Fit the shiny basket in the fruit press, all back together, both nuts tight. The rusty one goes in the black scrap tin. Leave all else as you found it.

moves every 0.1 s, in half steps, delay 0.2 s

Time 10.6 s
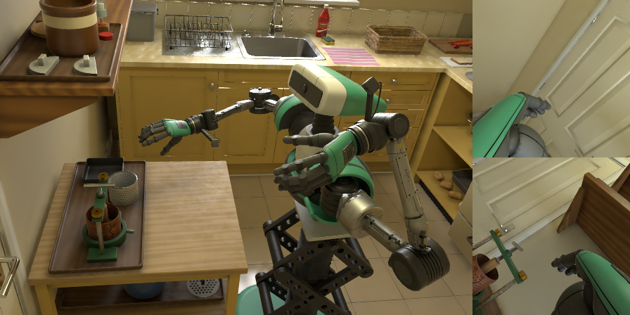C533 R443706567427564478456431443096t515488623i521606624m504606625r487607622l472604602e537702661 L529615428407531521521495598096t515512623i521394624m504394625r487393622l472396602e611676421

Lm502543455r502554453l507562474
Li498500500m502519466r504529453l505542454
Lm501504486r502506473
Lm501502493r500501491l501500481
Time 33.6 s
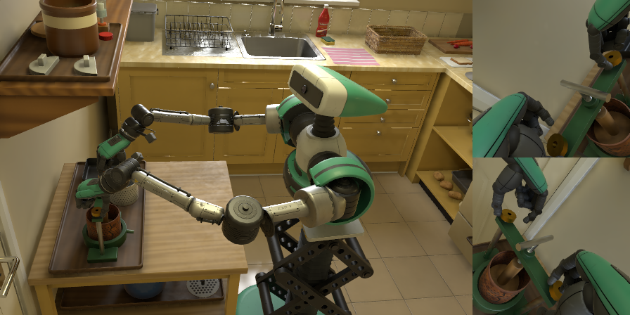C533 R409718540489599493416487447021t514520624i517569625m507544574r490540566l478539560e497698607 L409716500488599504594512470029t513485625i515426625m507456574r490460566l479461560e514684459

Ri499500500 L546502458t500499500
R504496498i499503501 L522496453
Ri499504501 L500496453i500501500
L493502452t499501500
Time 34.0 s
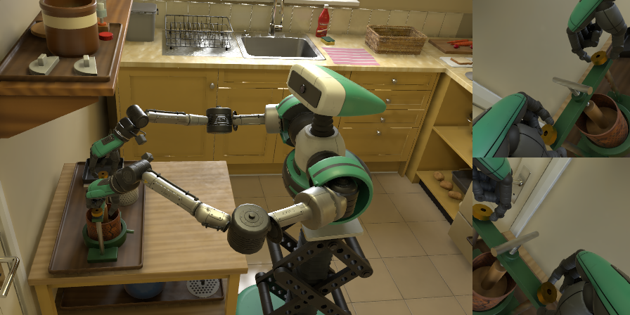C533 R405718542489599494413487453022t515520624i515570625m507544574r490540566l478539560e496697605 L416716497488599504594513469026t516479624i515420626m507456574r490460566l479461560e519684449

L473502479i500511499
L449500517i501510499
L454498542i500503500
L483498548i500499500
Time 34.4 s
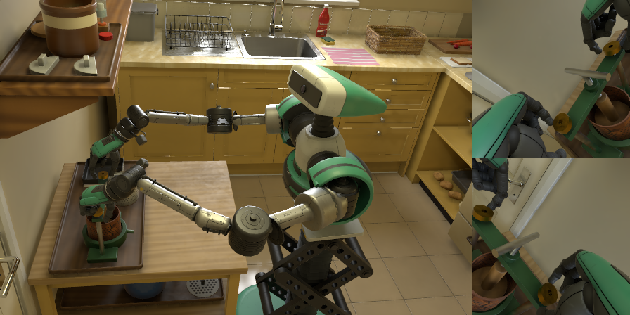C533 R405718541489599495413487453023t515520624i515573626m507544574r490540566l478539560e496697605 L410716492488599504594512470023t515480624i515428625m507456574r490460566l479461560e516684454

L504498545
L509498545i500498500
L527500518t503491499
L553500484t502492499e533498433
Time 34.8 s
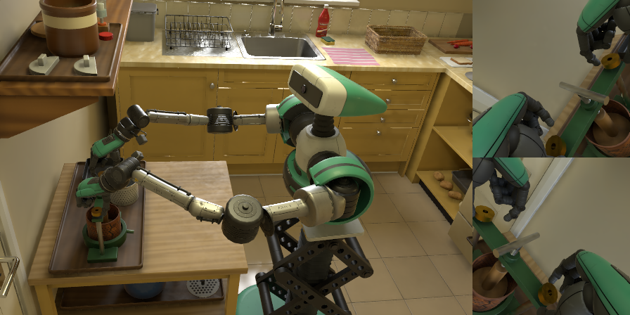C533 R406718542489599494413487453023t515520624i515573626m507544574r490540566l478539560e497697605 L409716501489599504594512470028t515485625i515427625m507456574r490460566l479461560e514684459

L546502458t500498500
L519498453t500501500
L498500453t499502500
L493502452i499507500
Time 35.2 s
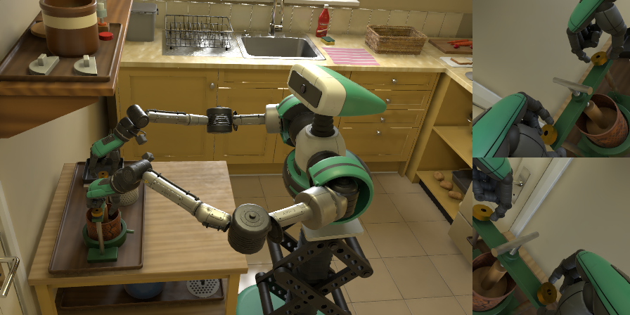C533 R405718542489599494413487453023t515520624i515573626m507544574r490540566l478539560e497697605 L416716497488599504594513469026t516479624i515420626m507456574r490460566l479461560e519684449

L474502481i500510499
L449498517i501509499
L455498543i501503500
L483500548i500499500
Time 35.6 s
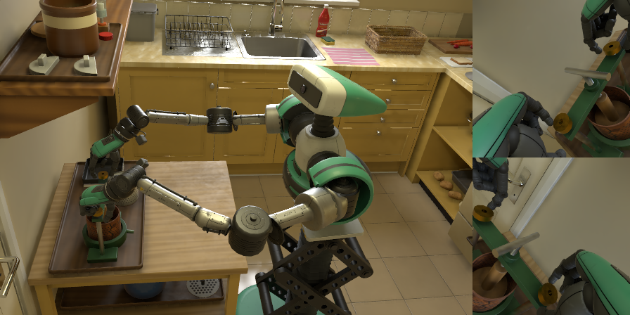C533 R405718541489599495413487453023t515520624i515573626m507544574r490540566l478539560e496697605 L410716492488599504594512470023t515480624i515428625m507456574r490460566l479461560e516684454

L504498545
L506498545i500498500
L511500515499516502500t505490500
L519500472500534500500t502492500
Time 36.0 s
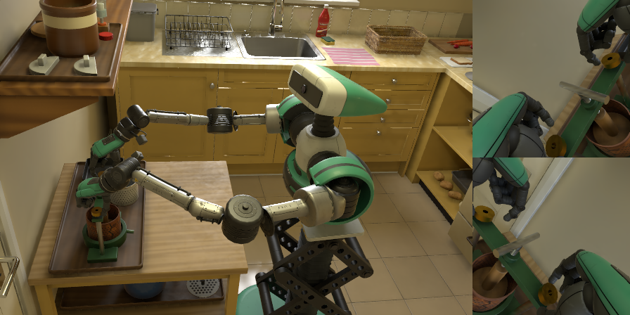C533 R406718541489599494413487453023t515520624i515573626m507544574r490540566l478539560e497697605 L409716501489599504594512470028t515485624i515427625m507456574r490460566l479461560e514684459

L519500456502530501500t501498500e514504465
L511498472502516501500t499500500e510500482
Lt498501500
hold
